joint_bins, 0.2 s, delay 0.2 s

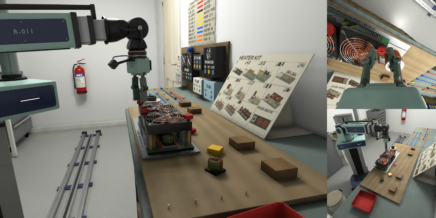R joints -60 93 23 18 0 -92 164, 302 435 133, 0 0 -100, -97 25 0, 34. Torso joints 699. Base. Camera 829 -141 276, -58 78 -24, 81 59 -3

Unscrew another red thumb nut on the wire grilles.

127 128 128 128 127 129 128 34 128 128 128 128
